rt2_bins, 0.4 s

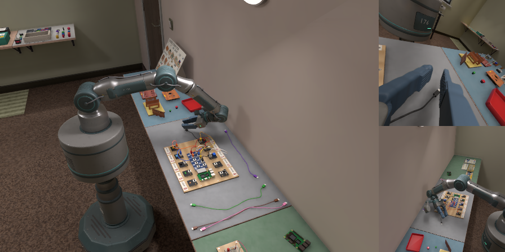R 482 -228 77, -40 81 -44, 82 52 22, 22. Base. Camera -439 -1294 1063, 54 60 -58, 73 -68 -3

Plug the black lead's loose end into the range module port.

0 143 126 112 127 127 75 194 128 128 128
